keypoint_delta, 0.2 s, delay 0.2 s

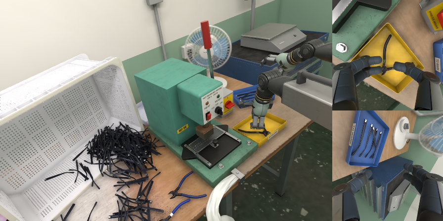R 430 510 935, -30 64 71, -46 -75 48, 70, tips 0 -44 144, 12 43 145, -12 43 145. L 276 615 687, -8 97 24, 24 -22 95, 22, tips 0 20 129, 12 -19 130, -12 -19 130. Camera 1450, -11 57 81, 98 19 0

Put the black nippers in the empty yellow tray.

R500500500502503497498496502t500500500i500500500m500500500 L513466449493441593474496548t500516505i500483505m500484505
